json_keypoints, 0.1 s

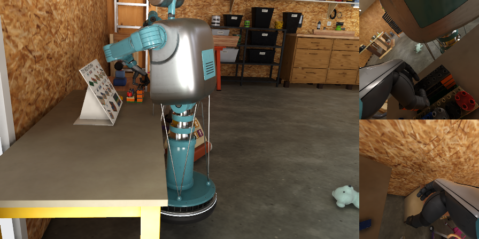R 499 -329 1038, 1 0 -100, 100 -9 1, 59, tips 15 10 125, 21 84 125, 4 83 125. L 354 -126 806, -2 9 -100, 88 47 3, 16, tips 16 -24 106, 17 -65 107, 6 -43 69. Base. Camera -650 1544 1223, 38 -87 -31, -91 -41 5
{"right": {"points": [498.6, -329.0, 1158.0, 460.0, -325.7, 1037.8, 538.6, -332.5, 1038.3], "thumb": [14.7, 9.7, 124.5], "index": [20.8, 83.8, 125.4], "middle": [4.4, 83.3, 125.0]}, "left": {"points": [355.5, -135.8, 925.7, 369.5, -117.1, 806.6, 337.8, -133.9, 805.6], "thumb": [16.4, -23.5, 106.5], "index": [17.4, -65.5, 107.5], "middle": [6.1, -43.3, 68.6]}, "base": [0.0, 0.0, 0.000]}

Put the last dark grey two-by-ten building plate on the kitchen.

{"right": {"points": [498.5, -328.8, 1158.1, 460.0, -325.6, 1037.9, 538.3, -332.3, 1038.3], "thumb": [14.9, 9.3, 124.5], "index": [20.8, 83.6, 125.4], "middle": [4.4, 83.1, 125.0]}, "left": {"points": [355.6, -127.1, 932.1, 368.0, -119.9, 812.1, 342.9, -133.3, 812.1], "thumb": [17.4, -28.5, 105.9], "index": [18.0, -60.9, 106.9], "middle": [6.1, -43.6, 73.0]}}
